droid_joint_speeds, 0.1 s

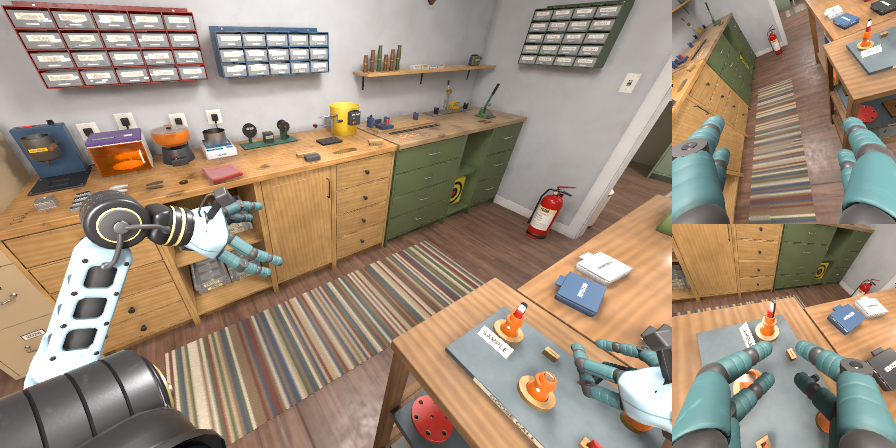R joints 29 50 -33 120 44 -56 93, 559 -149 1020, 71 41 -57, 62 -75 23, 22, tips 19 -19 131, 19 19 131, -19 18 131, -19 -18 131. L joints -24 35 68 140 -96 87 -126, 368 412 1133, 81 -20 -55, -44 -83 -35, 112, tips 19 66 131, 19 -66 131, -19 -66 131, -19 66 131. Torso joints 728. Base. Camera 123 53 1446, 66 49 -57, 59 -81 0

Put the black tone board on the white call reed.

[0.02, -0.32, 0.00, -0.07, -0.60, -0.44, 0.66, 0.81, 0.000, 0.000, 0.000, 0.000, 0.000, 0.000, 0.000, 0.000, 0.000, 0.000, 0.000, 0.000, 0.00, 0.00, 0.00, 0.00, 0.00, 0.00, 0.00, 0.00, 0.000, 0.000, 0.000, 0.000, 0.000, 0.000, 0.000, 0.000, 0.000, 0.000, 0.000, 0.000, 0.000, 0.000, 0.000, 0.00]
